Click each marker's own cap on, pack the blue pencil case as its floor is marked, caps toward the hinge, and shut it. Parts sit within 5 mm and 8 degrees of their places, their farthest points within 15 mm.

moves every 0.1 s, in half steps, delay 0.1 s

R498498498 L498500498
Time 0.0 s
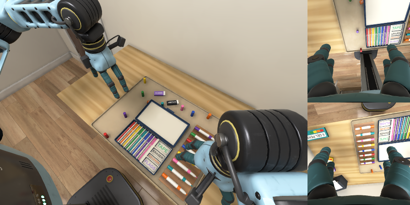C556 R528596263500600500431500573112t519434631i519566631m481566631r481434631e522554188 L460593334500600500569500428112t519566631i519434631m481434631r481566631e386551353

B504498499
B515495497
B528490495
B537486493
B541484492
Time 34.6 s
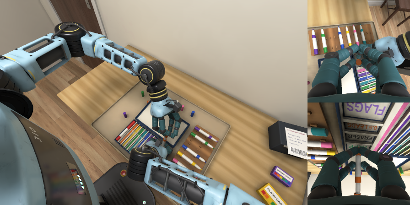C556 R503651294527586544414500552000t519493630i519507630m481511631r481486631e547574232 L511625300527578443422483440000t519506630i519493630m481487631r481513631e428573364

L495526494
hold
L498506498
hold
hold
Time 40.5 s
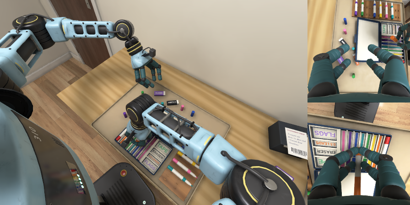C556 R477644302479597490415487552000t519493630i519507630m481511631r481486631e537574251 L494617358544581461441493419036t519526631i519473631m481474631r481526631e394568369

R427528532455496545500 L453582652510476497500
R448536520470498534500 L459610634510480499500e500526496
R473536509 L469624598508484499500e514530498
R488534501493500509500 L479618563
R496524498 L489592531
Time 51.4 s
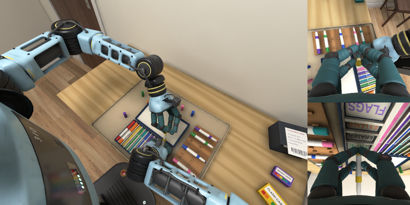C556 R503650293526586544414500551000t519492630i519505630m481512631r481487632e547579227 L511620301528577442422483440000t519506630i519493631m481487631r481512631e426571365

R498504498 L497536490
R498506498i500496499 L495540493
R498506500t500502499 L495540493
R500506500 L495534494
L497526494
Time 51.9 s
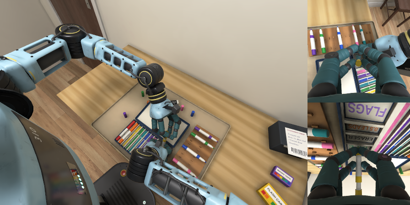C556 R503652293526586544414500551000t519492631i519505631m481512631r481487632e547579227 L510627299528577442422483440000t519506630i519493631m481487631r481512631e427574364

hold
L498506498
R498500498
hold
hold
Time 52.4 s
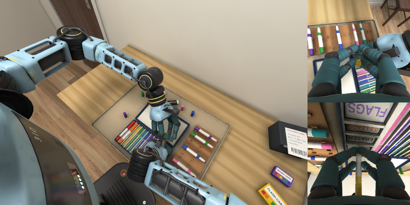C556 R503652293526586544414500551000t519492630i519505631m481512631r481487632e547579227 L510630299528577442422483440000t519506630i519493631m481487631r481512631e427576364

hold
L498496498r500495498
L498492500t500501500i500500499m500503499r500497499
L500486500t500507500i500495500m500499500r500501500
L500480502t500510500i500492500m500497500r500503500
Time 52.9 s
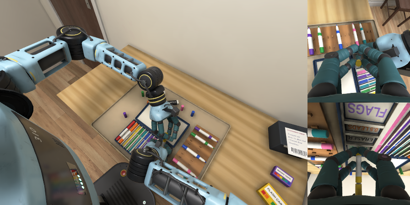C556 R503652293526586544414500551000t519492630i519505631m481512631r481487632e547579227 L510629299528577442422483440000t519507631i519492630m481487631r481513631e427576364

L502474502t500508501i500492501r500503500
Ri500497498 L502472504r500503500
L500478502
Lt500501500i500499500r500501500
hold
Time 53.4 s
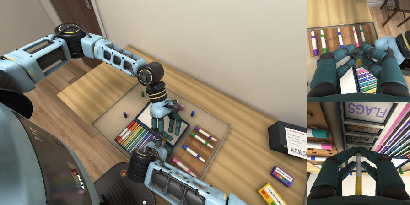C556 R503652293526586544414500551000t519492630i519505630m481512631r481487632e547579227 L511625299528577442422483440015t519516631i519484631m481484631r481516631e427574364

hold
hold
L498500500502500502500t500495500i500505500m500504500r500495500
hold
L498504500t500495500i500505500m500504500r500495500
L498510498t500495500i500505500m500504500r500495500
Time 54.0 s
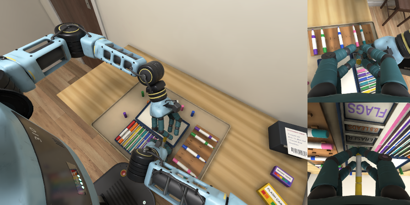C556 R503652293526586544414500551000t519492630i519505630m481512631r481487632e547579227 L511624299527577443422483440008t519512631i519488631m481487631r481513631e427574364

L498516496t500495500i500505500m500504500r500495500
R500500500 L496520496t500495500i500505500m500504500r500495500
L496520496t500495500i500505500m500504500r500495500
L496518496t500497500m500502500r500496500
L496522496t500497498i500505497m500505498r500496498
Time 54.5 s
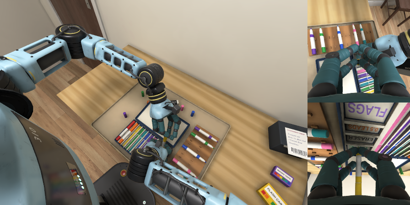C556 R503652293527586544414500551000t519492630i519505630m481512631r481487632e547579227 L510627299528577443422483440000t519506632i519493632m481490631r481507631e427575364

R500500500 L498524498i500505497
Lt500497498
R500500500 L498520496
L498510496
R498500498 L498498496
